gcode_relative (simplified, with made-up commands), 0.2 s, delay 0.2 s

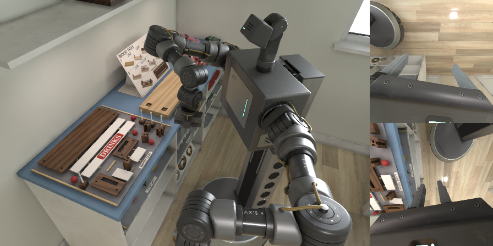R 339 14 193, 0 0 -100, -91 41 0, 30. L 457 527 177, 0 0 -100, 75 66 0, 110. Base. Camera 546 749 948, -19 -72 -67, -97 23 3

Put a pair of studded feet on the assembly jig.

T2 G91 G1 X0.7 Y-0.2 Z-0.1
M100 (base) 23.5 -1.1 -6.0
